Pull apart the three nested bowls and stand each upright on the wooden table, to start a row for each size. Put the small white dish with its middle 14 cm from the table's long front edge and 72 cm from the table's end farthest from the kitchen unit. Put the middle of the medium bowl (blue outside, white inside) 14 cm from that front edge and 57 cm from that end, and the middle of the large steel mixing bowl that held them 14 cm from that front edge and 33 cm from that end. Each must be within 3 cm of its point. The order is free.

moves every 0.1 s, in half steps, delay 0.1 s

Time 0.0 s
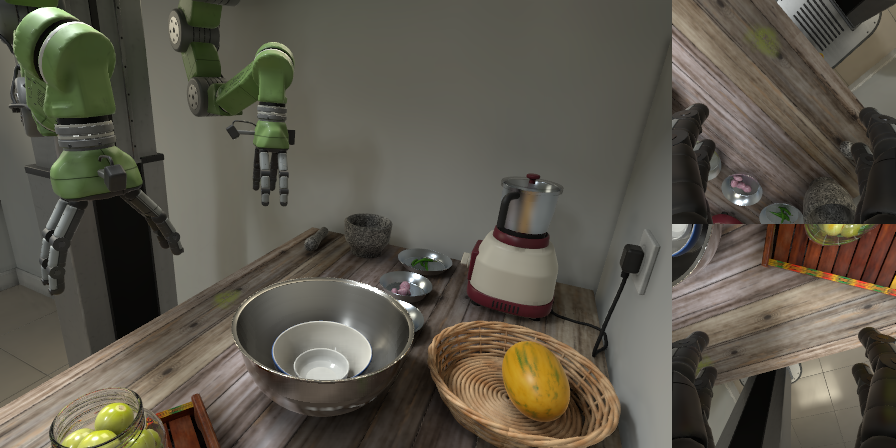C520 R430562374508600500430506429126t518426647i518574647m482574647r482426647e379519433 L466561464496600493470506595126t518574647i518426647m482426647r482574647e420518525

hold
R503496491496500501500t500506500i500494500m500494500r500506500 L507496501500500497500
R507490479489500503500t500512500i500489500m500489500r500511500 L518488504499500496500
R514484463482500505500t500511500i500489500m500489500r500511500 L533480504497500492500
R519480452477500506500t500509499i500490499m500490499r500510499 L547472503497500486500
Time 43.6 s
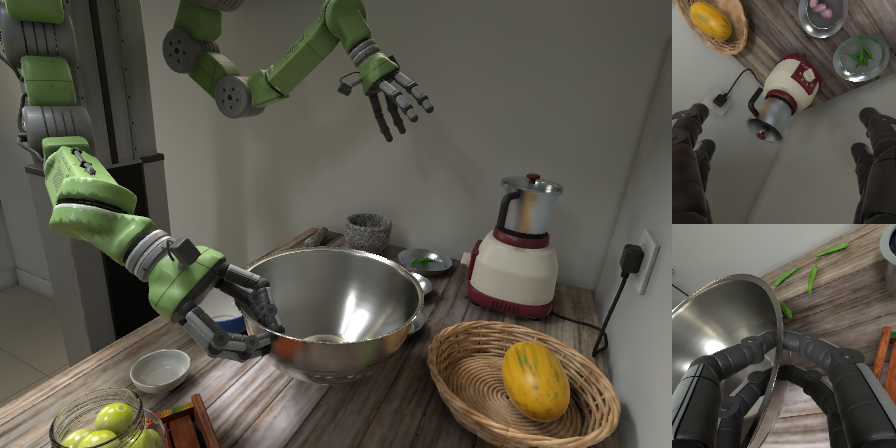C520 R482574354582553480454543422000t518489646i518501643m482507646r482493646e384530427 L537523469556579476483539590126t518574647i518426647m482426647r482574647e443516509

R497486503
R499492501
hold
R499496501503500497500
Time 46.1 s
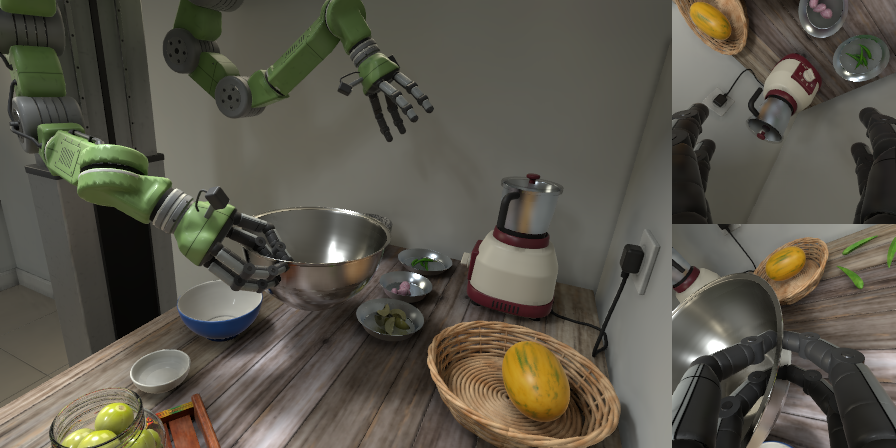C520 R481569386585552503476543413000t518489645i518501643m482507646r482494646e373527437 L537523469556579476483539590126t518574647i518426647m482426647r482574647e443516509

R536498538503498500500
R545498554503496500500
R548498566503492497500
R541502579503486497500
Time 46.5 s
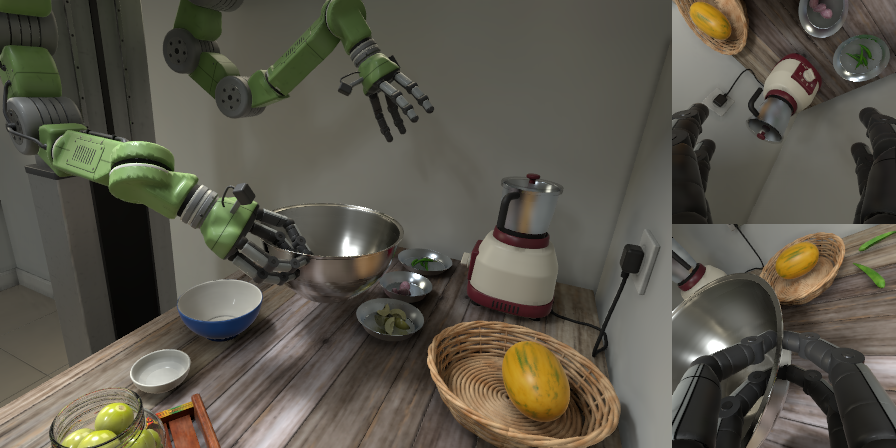C520 R489569394585553505478543413000t518489645i518501643m482507646r482494646e373527434 L537523468556579476483539590126t518574647i518426647m482426647r482574647e443516509

R526504586504480499500
R501506585503474500500i499475484m499465476r499534475
R482506580503470500500
R470508574504468499500
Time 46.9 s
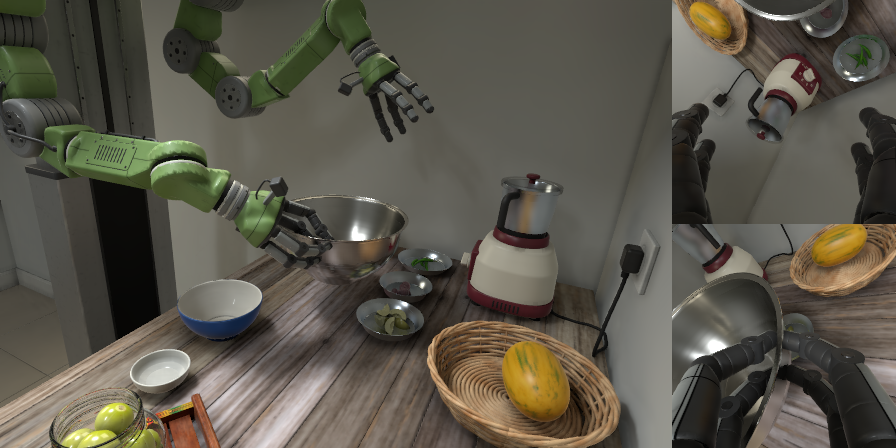C520 R496570411583553516490543411000t518489645i518501643m482507646r482494646e373528431 L537523469556579476483539590126t518574647i518426647m482426647r482574647e443516509

R466510570504468499500
R463512567503470497500
R466518564503472497500
R470532554503476500500
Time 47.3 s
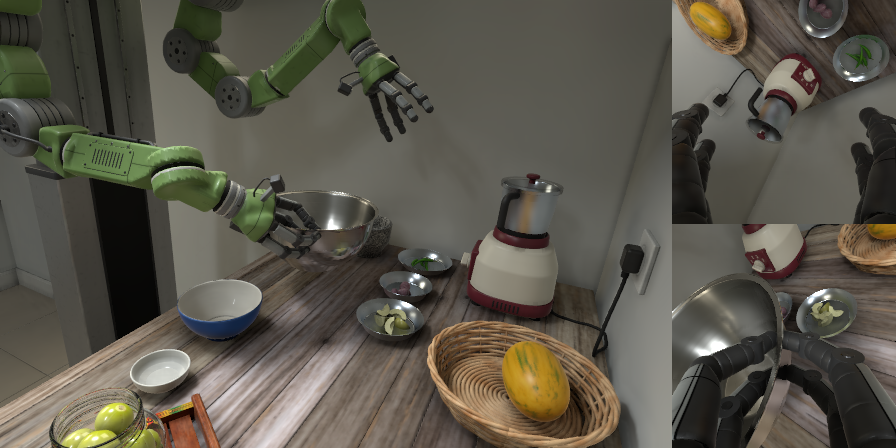C520 R490573427578552534510543410000t518489645i518501643m482507646r482494646e369528432 L537523469556579476483539590126t518574647i518426647m482426647r482574647e443516509

R477544541503480500500
R481548529503488500500
R486546517503494500500
R492540509t501525486i499476484m499465476r499534475
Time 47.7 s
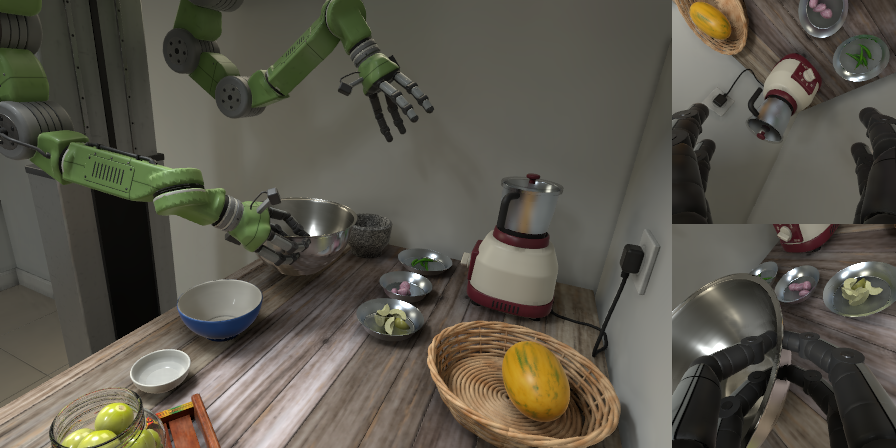C520 R485582437573552544522543413000t518489645i518501643m482507646r482494646e368529432 L537523469556579476483539590126t518574647i518426647m482426647r482574647e443516509

R493532504
R494522503
R496514501
R496506501
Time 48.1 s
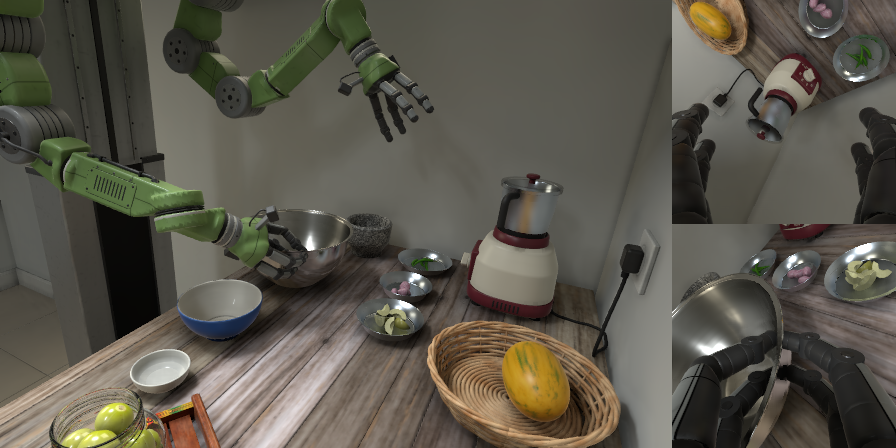C520 R484589438572552545523543413000t518489645i518501643m482507646r482494646e369530432 L537523469556579476483539590126t518574647i518426647m482426647r482574647e443516509

hold
R497498500504500501500
Ri499476485m499465476r499535475
hold
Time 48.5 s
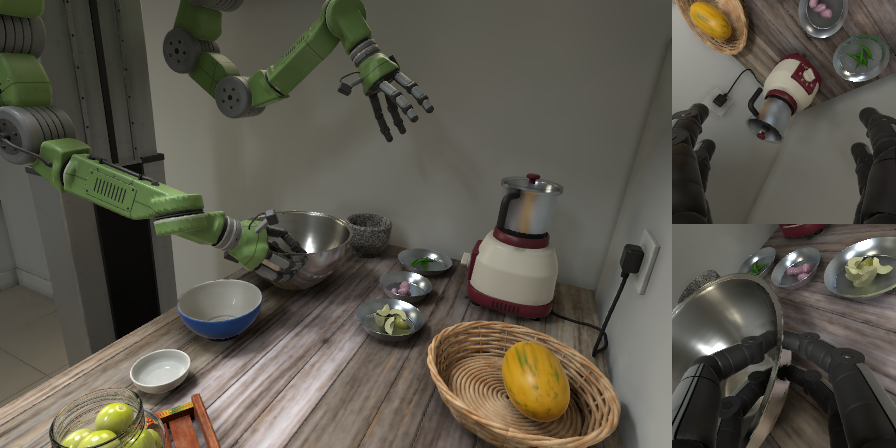C520 R483590438572552545523544413000t518489645i518501643m482507646r482494646e369531431 L537523469556579476483539590126t518574647i518426647m482426647r482574647e443516509

R499498501500500500500t501519490i499481489m499472483r499527482
Rt500507497i500493497m500490496r500510495
Rt500499500i500501500m500501500r500499500
Rt500499500r500499500
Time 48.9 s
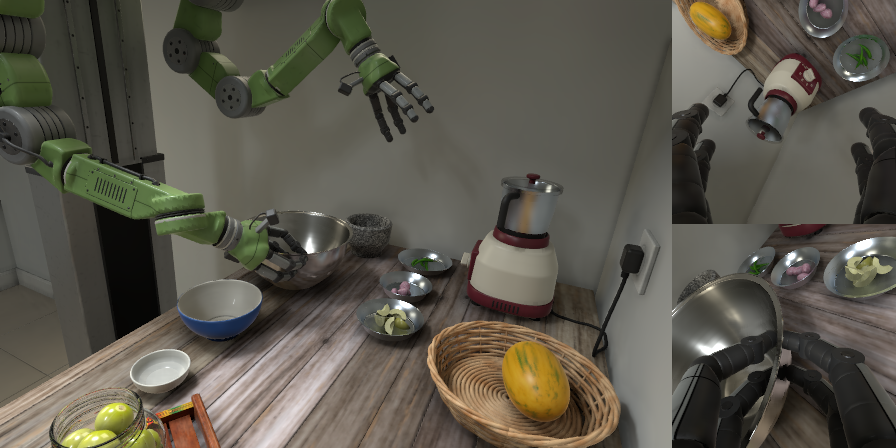C520 R484590438572553545523543413000t518488646i518502644m482507646r482493646e369531431 L537523469556579476483539590126t518574647i518426647m482426647r482574647e443516509

Rt500499500i500502500m500502500r500499500
Rt500499499i500502500m500502500r500499499
Rt500495499i500508500m500507500r500494499
Rt500487500i500517502m500515500r500484499
Rt500482500i500522502m500518500r500477499
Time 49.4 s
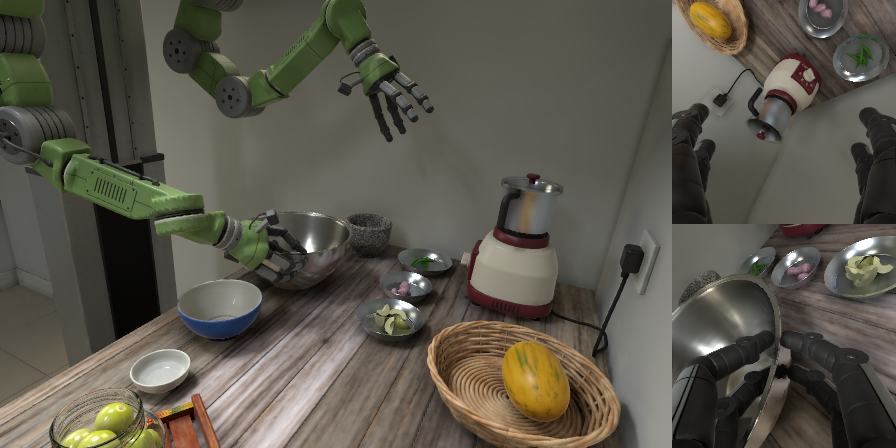C520 R484590438572552545522544413006t518484646i518505644m482511646r482489646e369531431 L537523469556579476483539590126t518574647i518426647m482426647r482574647e443516509

Rt500487501i500520502m500516500r500483500
Rt500495500r500491500
Rt500501501r500498501
Ri500503500
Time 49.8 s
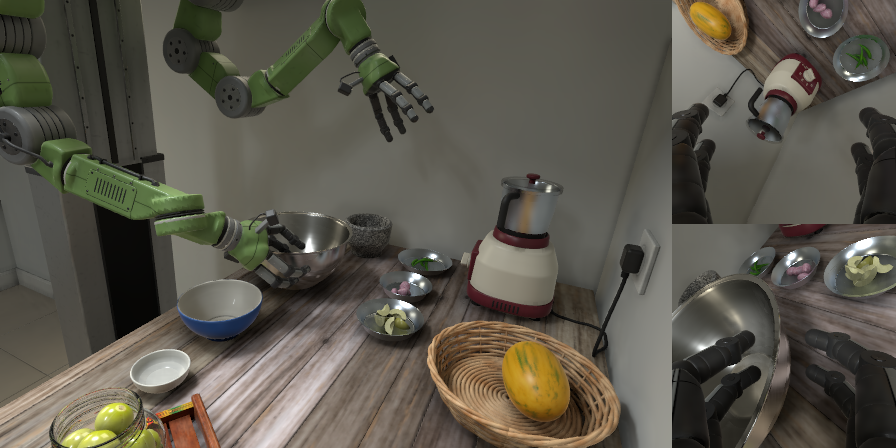C520 R484590438572552545522544413045t518467646i518528646m482529646r482469646e369531431 L537523469556579476483539590126t518574647i518426647m482426647r482574647e443516509

R499492496
R500482492
R501468490
R500452492
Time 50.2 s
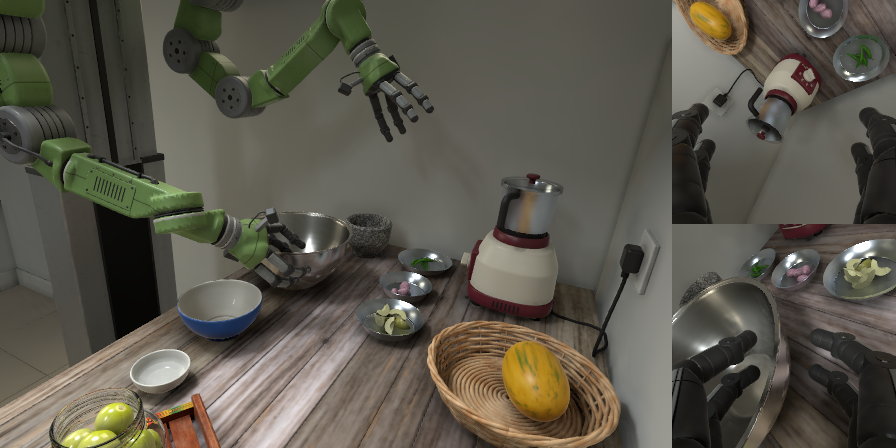C520 R484589437572552545523544413046t518469647i518531646m482531646r482469647e369530432 L537523469556579476483539590126t518574647i518426647m482426647r482574647e443516509

R501436487
R504426484
R508430477
R512440470
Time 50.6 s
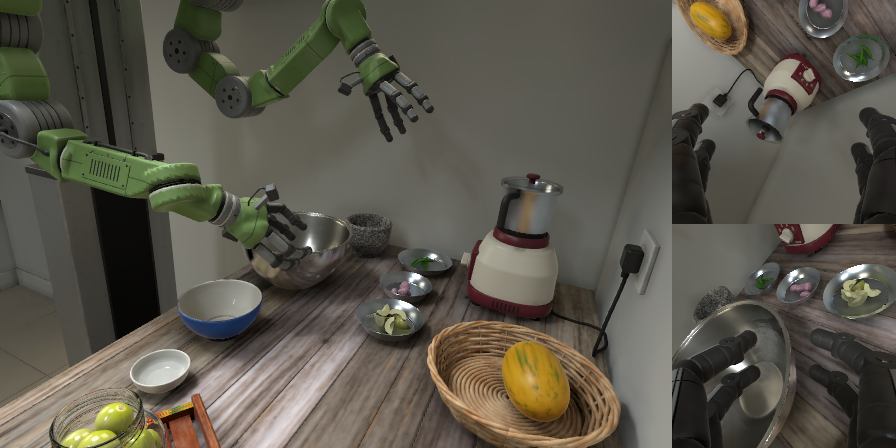C520 R484576434572552545522544413046t518469647i518531646m482531646r482469647e368528433 L537523469556579476483539590126t518574647i518426647m482426647r482574647e443516509

R514450469
R511460474
R507470481
R503478489
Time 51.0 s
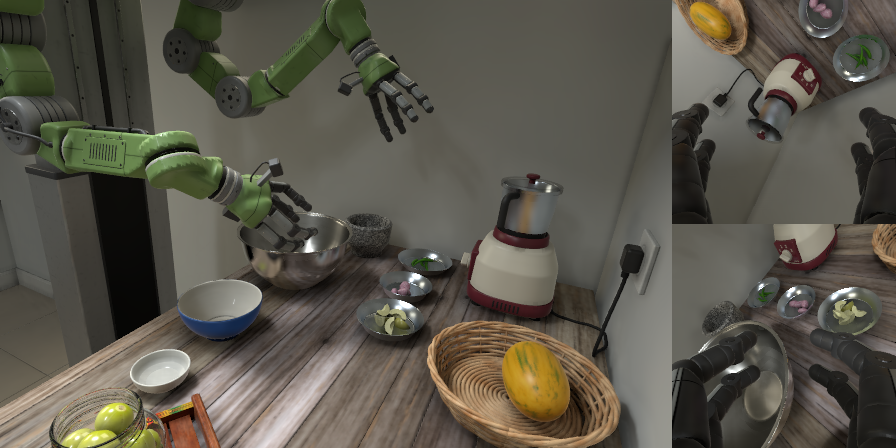C520 R487565428572552545522544413046t518469647i518531646m482531646r482469647e372527432 L537523469556579476483539590126t518574647i518426647m482426647r482574647e443516509

R500488494
hold
hold
hold
